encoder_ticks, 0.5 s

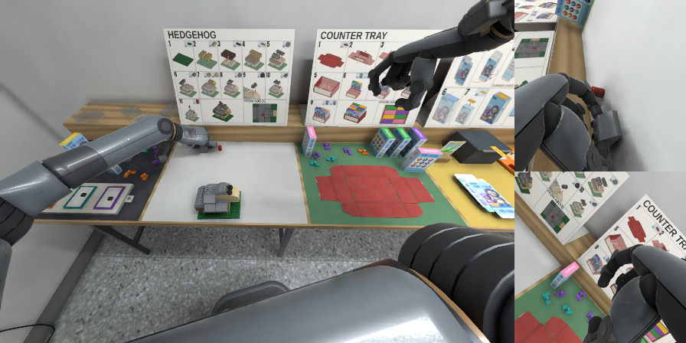R joints 124 135 -91 140 101 -81 30, 399 -378 304, -1 -1 -100, 100 1 -1, 23, tips 17 19 108, 26 74 109, 6 44 74, -13 40 66. L joints 65 50 -67 85 103 -37 -70, 690 61 10, 49 -13 -86, 9 99 -9, 14, tips 16 -24 107, 26 -67 108, 6 -44 72, -13 -40 63. Torso joints 524. Head -14 51. Camera 124 -19 493, 61 -15 -77, -24 -97 0
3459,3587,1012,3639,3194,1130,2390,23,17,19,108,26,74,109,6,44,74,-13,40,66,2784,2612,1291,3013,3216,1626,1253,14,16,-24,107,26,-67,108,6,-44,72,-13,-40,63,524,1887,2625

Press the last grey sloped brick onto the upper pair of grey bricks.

3458,3588,1011,3640,3193,1131,2390,24,18,19,108,26,74,109,6,43,74,-13,41,66,2829,2663,1301,3074,3236,1591,1295,0,19,-41,101,25,-50,100,6,-44,66,-13,-40,58,524,1888,2624
